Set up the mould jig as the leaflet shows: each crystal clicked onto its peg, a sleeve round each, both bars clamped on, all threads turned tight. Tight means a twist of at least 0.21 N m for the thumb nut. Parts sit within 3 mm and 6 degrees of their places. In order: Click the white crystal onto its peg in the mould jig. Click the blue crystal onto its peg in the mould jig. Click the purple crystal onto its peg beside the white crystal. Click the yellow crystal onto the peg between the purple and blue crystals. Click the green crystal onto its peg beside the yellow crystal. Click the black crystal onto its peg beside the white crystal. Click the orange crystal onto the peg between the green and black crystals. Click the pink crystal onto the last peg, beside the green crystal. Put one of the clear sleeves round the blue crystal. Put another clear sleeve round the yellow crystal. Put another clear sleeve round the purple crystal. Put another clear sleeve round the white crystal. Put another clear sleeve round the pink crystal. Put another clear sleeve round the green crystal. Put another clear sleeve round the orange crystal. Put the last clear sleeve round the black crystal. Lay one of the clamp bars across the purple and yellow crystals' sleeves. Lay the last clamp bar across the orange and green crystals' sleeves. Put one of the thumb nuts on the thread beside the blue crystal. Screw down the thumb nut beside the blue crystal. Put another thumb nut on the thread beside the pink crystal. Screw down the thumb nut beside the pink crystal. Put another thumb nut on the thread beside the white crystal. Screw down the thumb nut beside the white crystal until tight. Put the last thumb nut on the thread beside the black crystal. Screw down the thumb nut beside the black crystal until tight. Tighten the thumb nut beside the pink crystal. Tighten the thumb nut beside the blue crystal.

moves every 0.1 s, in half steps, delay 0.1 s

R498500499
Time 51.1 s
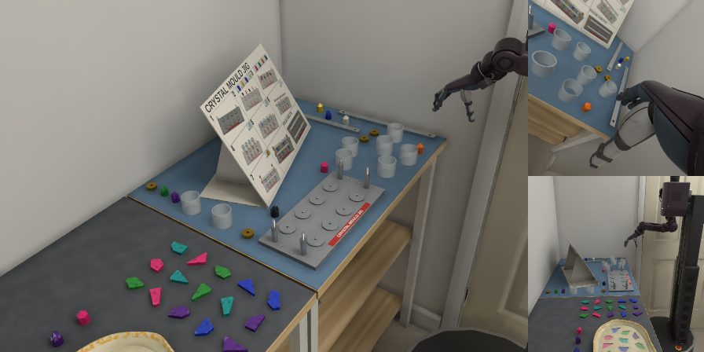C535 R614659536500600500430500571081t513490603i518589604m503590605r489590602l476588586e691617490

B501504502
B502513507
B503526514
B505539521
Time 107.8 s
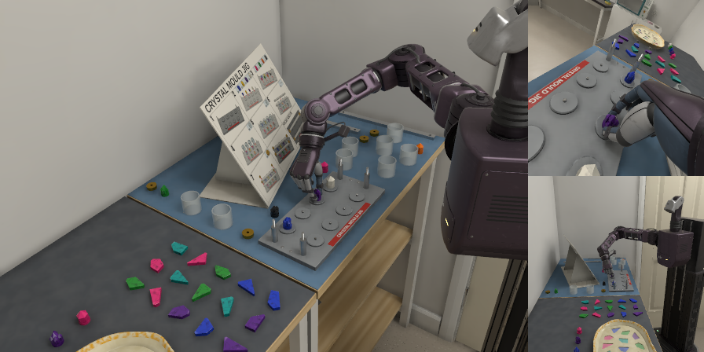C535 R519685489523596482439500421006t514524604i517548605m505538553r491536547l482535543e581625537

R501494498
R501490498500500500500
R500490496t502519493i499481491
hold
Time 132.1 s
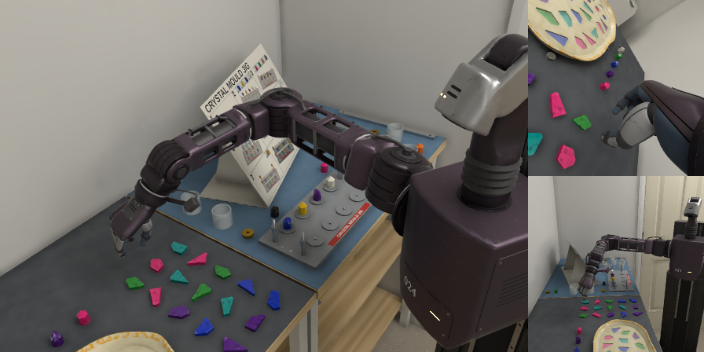C535 R423666430481596521425500434018t512518604i513561605m506536562r492533555l482533550e501621476

R476498557495540498500e502500501
R480498559495538498500e502498501
R484498559496538498500
R486498560496540498500
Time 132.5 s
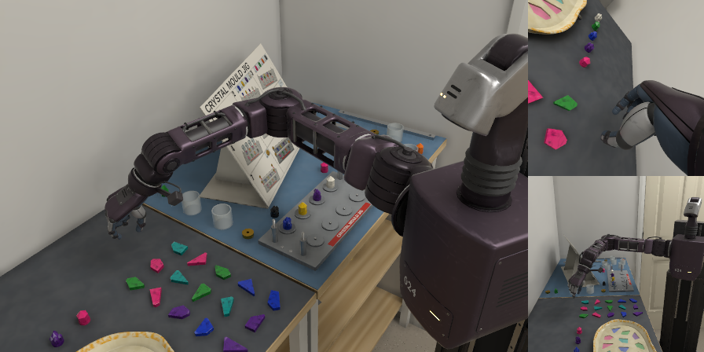C535 R418666442490597521410500457018t512518604i513561605m506536562r492533555l482533550e501621476

R490498561496538500500
R492498562496538500500
R496498562496540500500
R497498560494540499500
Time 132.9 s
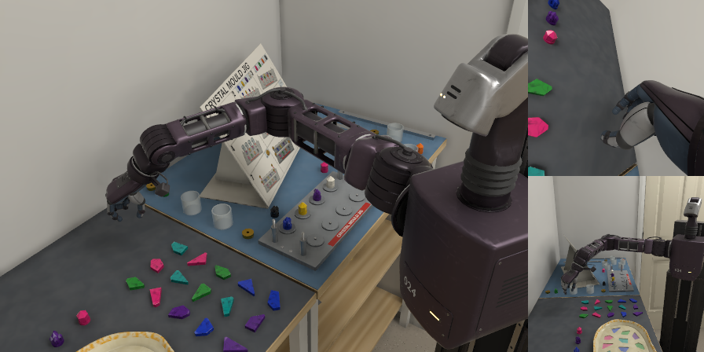C535 R415666455497598519401500484018t512518604i513561605m506536562r492533555l482533550e502621477

R501500562494538499500
R503500563496538500500
R504498563496538500500
R507498562495540502500
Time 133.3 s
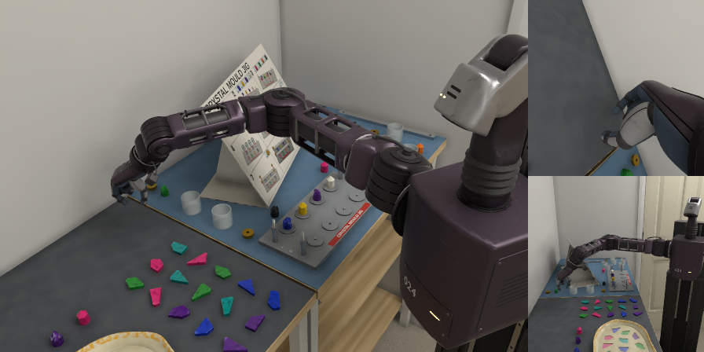C535 R415667468502599515401500512018t512518604i513561605m506536562r492533555l482533550e503622478

R508498561497540503500
R510498561497538503500
R510498561497538503500
R512498560495538502500
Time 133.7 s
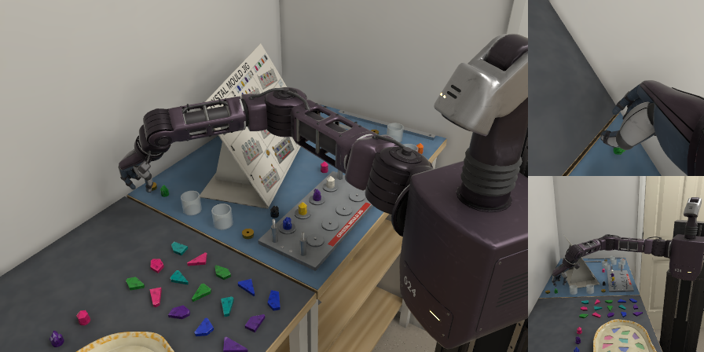C535 R416666482504599510408500540018t512518604i513561605m506536562r492533555l482533550e503622478

R512498560497538503500
R512500560496538505500
R513506559496538505500
R516512558496540505500
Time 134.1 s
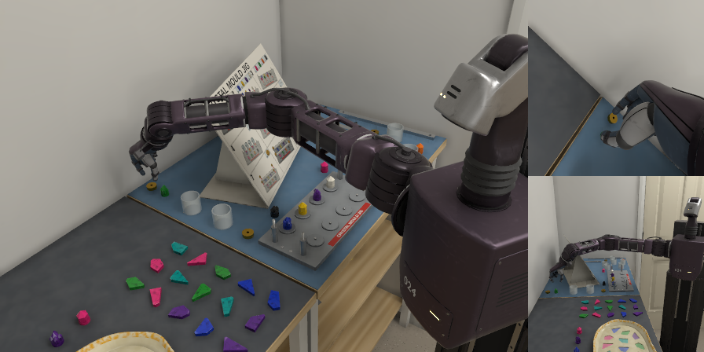C535 R419666495504600505423500563018t512518604i513561605m506536562r492533555l482533550e504622478

R514524552498540504500
R513534545498538504500
R509544528498536505500
R506544516499532506500
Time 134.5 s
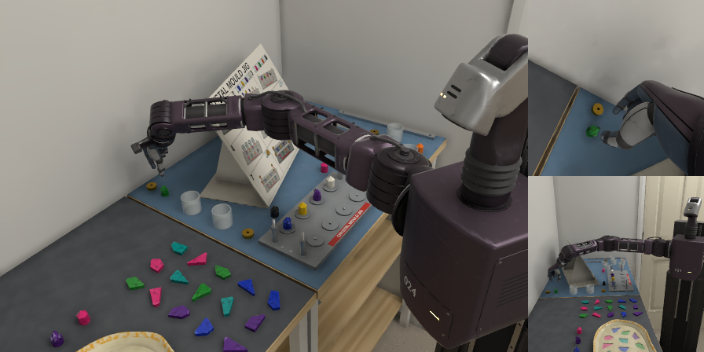C535 R421672506502600501444501583018t512518604i513561605m506536562r492533555l482533550e502623477

R504528506501520503500
R502510501
hold
R502498496e496492498
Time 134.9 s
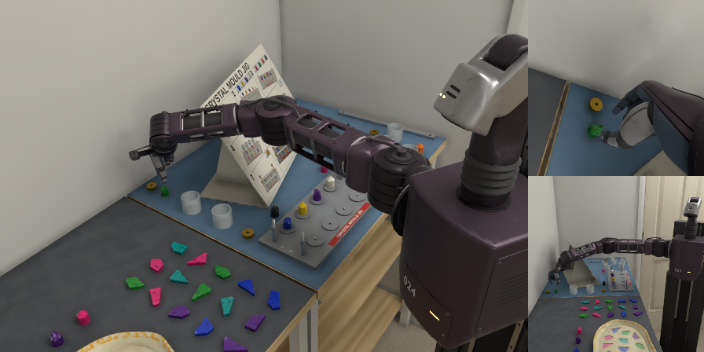C535 R422678508500600500457500590018t512518604i513561605m506536562r492533555l482533550e499625475

hold
hold
R502512495
R503524493
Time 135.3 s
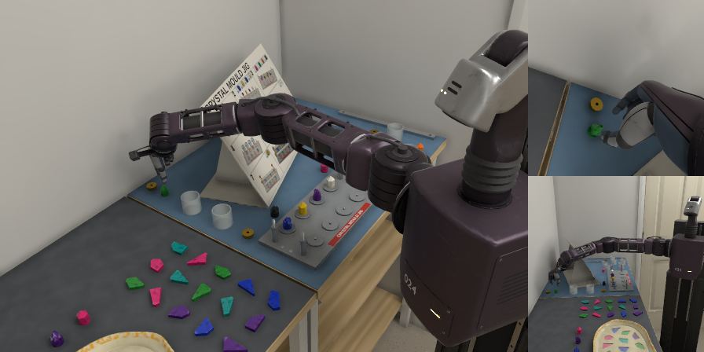C535 R422678508500600500457500590018t512518604i513561605m506536562r492533555l482533550e499624475

R503536493
R504540495
R503534497
R503526497
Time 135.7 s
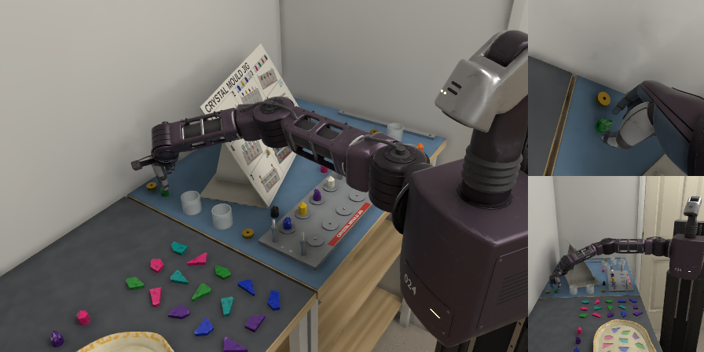C535 R422685507500600500457500590018t512518604i513561605m506536562r492533555l482533550e499626475

R502514496
hold
hold
Rt501505500i500496500
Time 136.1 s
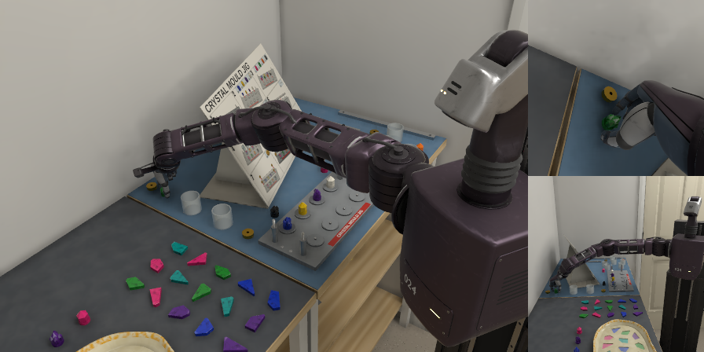C535 R422689507500600500457500590018t512518604i513561605m506536562r492533555l482533550e498627474

hold
R503498499t500504500
Rt500504500i500496500
hold
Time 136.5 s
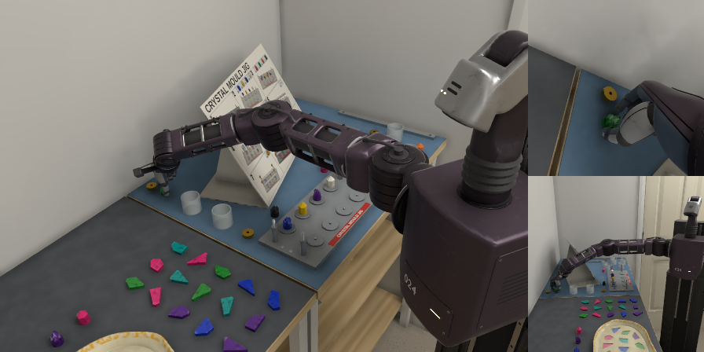C535 R422689507500600500457500590011t513523604i513557605m506536562r492533555l482533550e498627474

Rt500503500i500496500
Rt500503500i500496500
Rt500504500i500496500
Rt500501500i500499500
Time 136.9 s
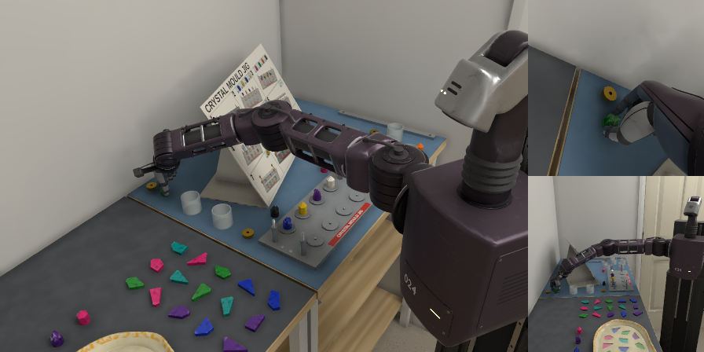C535 R422689507500600500457500590007t513525605i513554605m506536562r492533555l482533550e498627474

Rt500506498i501495498m500500499r500500499l500500499
Rt501510497i502490497m500500497r500500497l501500498
hold
Rt500509497m500500497l501500498
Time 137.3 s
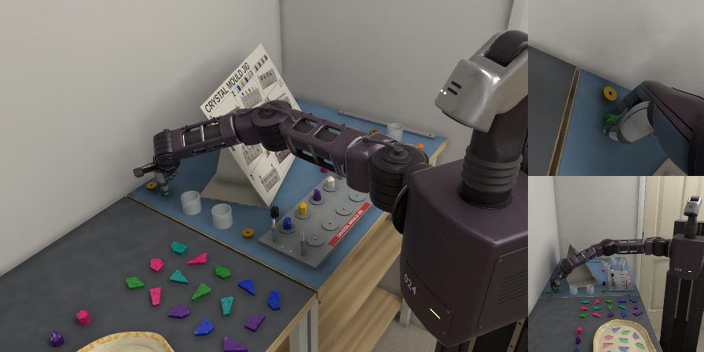C535 R422689507500600500457500590005t513527604i514552605m506536560r492533554l482533548e498627474

Rt500509497i501491497m500500497r500500498l500500498
Rr500500498
Rm500500497r500500498l500500498
hold
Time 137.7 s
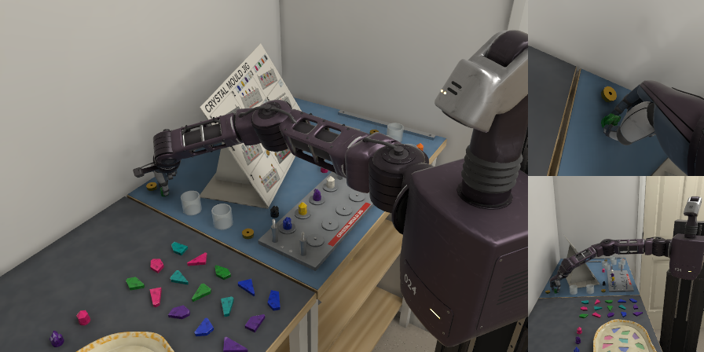C535 R422689507500600500457500590004t513527604i513552605m506536557r492533551l482533546e498627474

R501494498m500500497r500500498l500501498
R502468496500494500500
R502440490499486502500
R503418475499478502500t501508498i501492498m500501499r500501498l500501499
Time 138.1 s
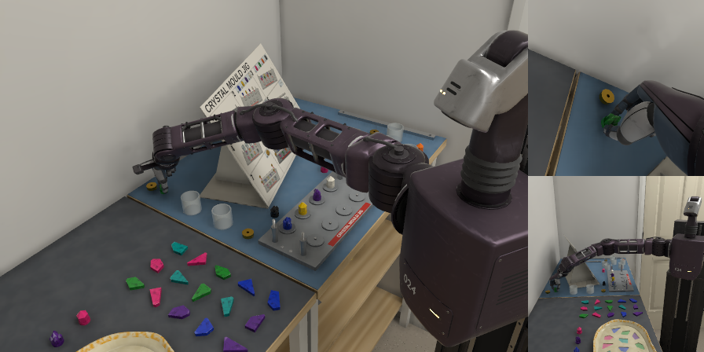C535 R422685507500600500454500589004t513527604i513552605m506536554r492533549l482534544e499627475

R501410459500476500500t501507498i501494498r500501499
R499424434500474500500t501508498i501492498l500501499
R497448413500474500500i501491497r500501499
R498470398500474500500t500509497
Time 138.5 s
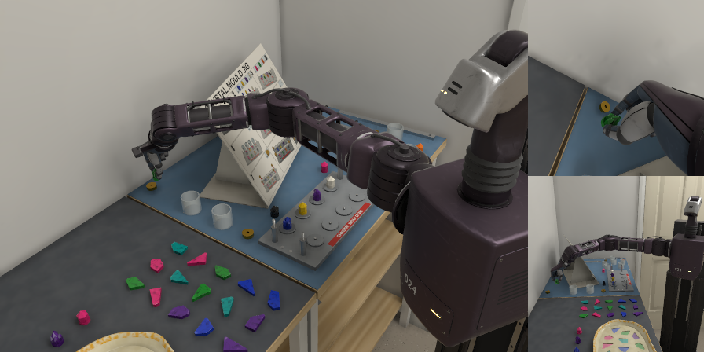C535 R422669497499600500439499579005t513528604i513552605m506537553r492534548l482535543e505623479

R500488393499474497500i501490497
R504498390499474497500r500501499
R506502389498474499500
R510500390498474499500
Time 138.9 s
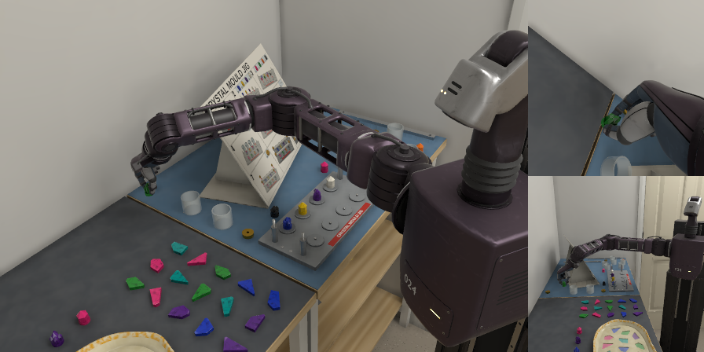C535 R422666475500600501426500567005t513528604i513552605m506537553r492535547l482535543e505622480

R514500390498472499500
R521500391498472499500
R524500392498474499500
R531500393500474500500
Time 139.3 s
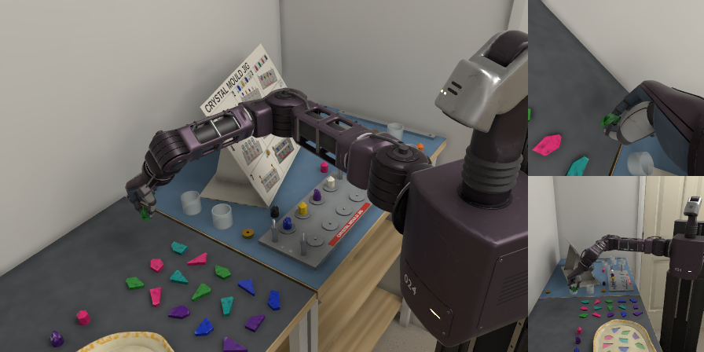C535 R425666453500600500414500551005t513528604i513552605m506537553r492536547l482535543e504622478

R533500397500474500500
R540500397498474499500
R545500400499474497500
R548500403498474499500
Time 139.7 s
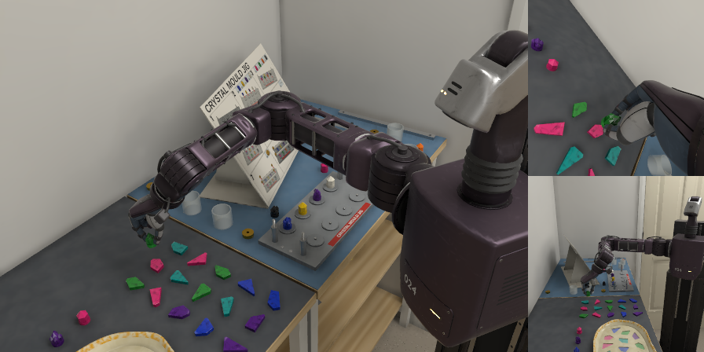C535 R432666431500600500406500534005t513528604i513552605m506537553r492536547l482535543e500623476

R550500404498474499500
R553500406500474500500e477450474
R558498405500474500500e473442468
R556496415501474498500e474448464
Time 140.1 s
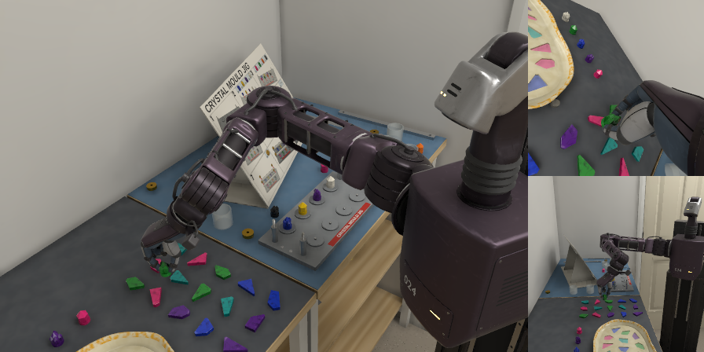C535 R443666412499600500401499516005t513528604i513552605m506537553r492536547l482535543e495617471

R556500420499476497500t499507498i501492497e473460462
R545500435498480499500t499509498i501491497e479466464
R532498453498486499500i502490497e486474474
R519498473t500508498i501492498
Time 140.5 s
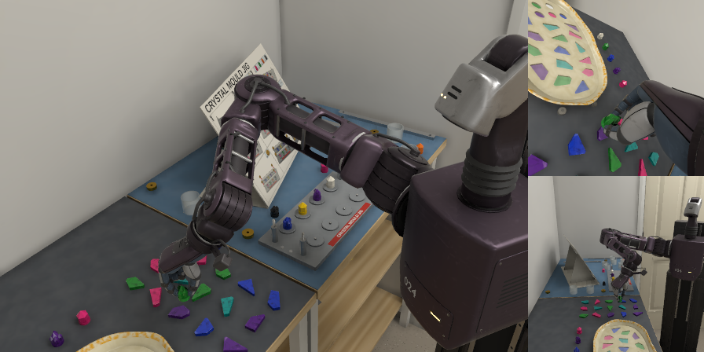C535 R453666397500600500400500500005t513527604i513552605m506537553r492536547l482535543e489608463

Rt500506498i501494498
Rr500500501
Rt500505499i501495499m500500501
Rt500504499i501496499m500500502r500500502l501499501
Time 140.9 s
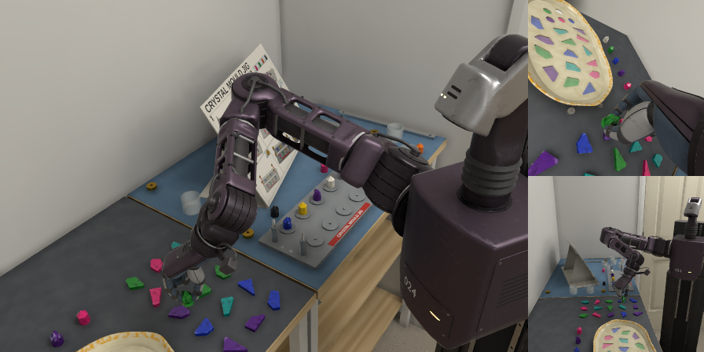C535 R454666395500600500400500499005t512527604i513552605m506537553r492536547l482535543e488606461

Rm500500503l501499502 B500500494
Rr500499502 B499499483
B499499471
B499498460
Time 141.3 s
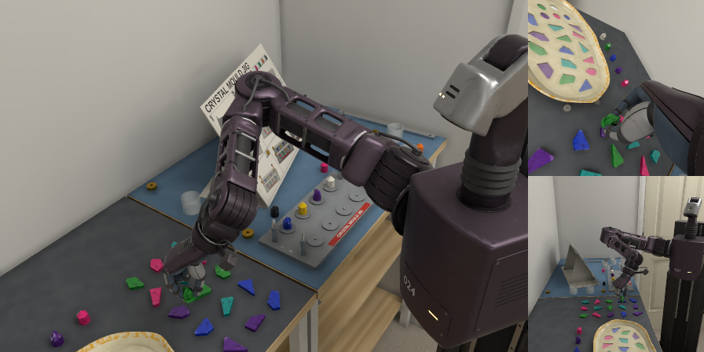C535 R455666399500600500400500502005t512527604i513552605m506537556r492535549l482534545e490606463

B499498450
B498498441
B498498432
B498497426
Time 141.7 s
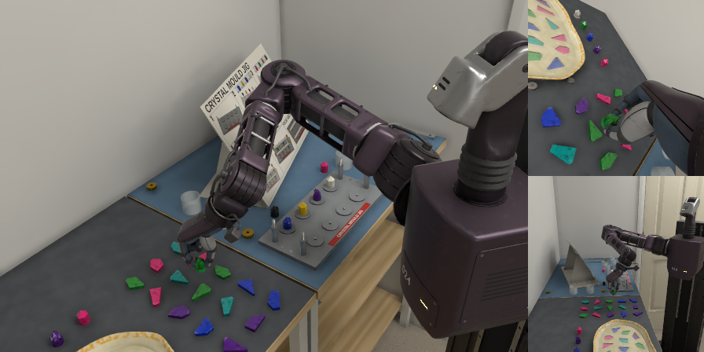C535 R459666419500600499402500517005t512527604i513552605m506537556r492535550l482534545e502606476

B498497423
B497497421
B497497420
B498497422
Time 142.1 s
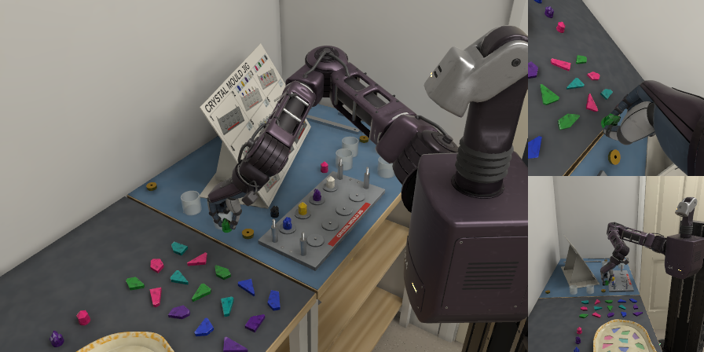C535 R471666446500600499408500539005t512527604i513552605m506537556r492535550l482534545e526606492

B498497426
B498498433
B498498439
B498498448
